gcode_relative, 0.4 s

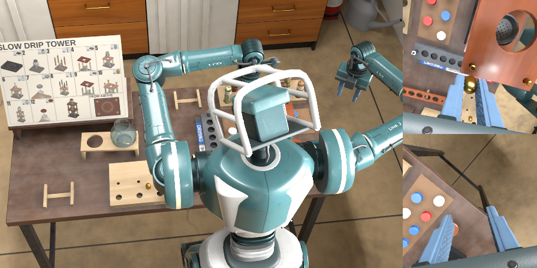R 439 -418 220, -1 0 -100, -58 -81 0, 44. L 366 -39 333, 0 -1 -100, -100 -7 0, 16. Base. Camera -739 278 1708, 58 -9 -81, -12 -99 3

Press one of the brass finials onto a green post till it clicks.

T2 G91 G1 X0.0 Y-13.9 Z-7.4 A0.0 B0.0 C0.0 S0.0
